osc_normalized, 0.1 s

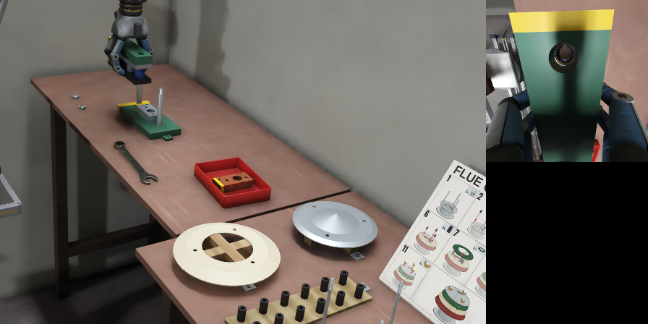R 782 138 1028, -1 0 -100, 100 0 -1, 41, tips 18 -29 146, 18 28 146, -18 29 146, -18 -29 146. Camera 25 -1435 1650, 54 71 -45, 83 -55 10

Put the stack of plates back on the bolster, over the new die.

[0.078, -0.020, -0.002, 0.000, 0.000, 0.000, 0.58, 0.000, 0.000, 0.000, 0.000, 0.000, 0.000, 0.000, 0.000, 0.000, 0.000, 0.000, 0.000]
